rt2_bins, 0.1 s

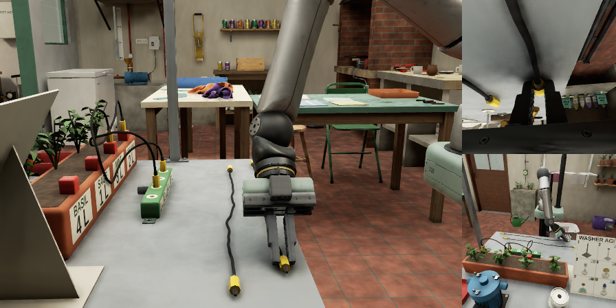R 487 239 16, -1 71 -71, -100 -1 0, 12. Base. Camera 579 821 316, -2 -97 -24, -100 3 -1

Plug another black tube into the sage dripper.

0 133 125 138 124 123 132 255 128 128 128
